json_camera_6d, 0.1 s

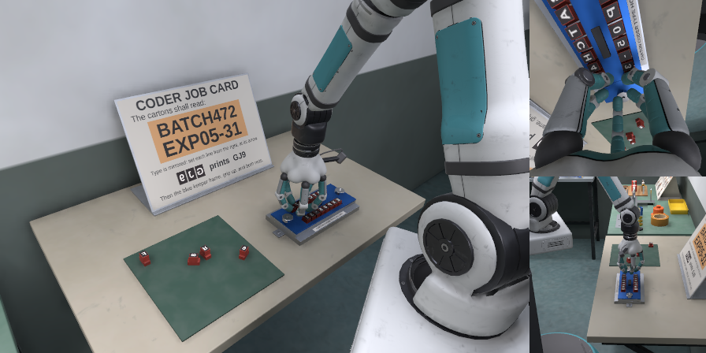R 83 68 899, -5 84 55, -55 43 -72, 31, tips 0 -23 147, 22 -8 147, 14 19 147, -14 19 147, -22 -7 146. Camera 604, 6 -84 -55
{"arm": {"position": [0.083, 0.068, 0.899], "rotation": [0.835, 0.338, -0.434, -0.548, 0.434, -0.715], "gripper": 0.031, "thumb": [0.000, -0.023, 0.147], "index": [0.022, -0.008, 0.147], "middle": [0.014, 0.019, 0.147], "ring": [-0.014, 0.019, 0.147], "little": [-0.022, -0.007, 0.146]}}

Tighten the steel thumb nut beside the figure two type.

{"arm": {"position": [0.072, 0.075, 0.890], "rotation": [0.982, 0.147, -0.117, -0.178, 0.527, -0.831], "gripper": 0.031, "thumb": [0.000, -0.024, 0.147], "index": [0.023, -0.007, 0.147], "middle": [0.014, 0.019, 0.147], "ring": [-0.015, 0.020, 0.147], "little": [-0.022, -0.007, 0.146]}}
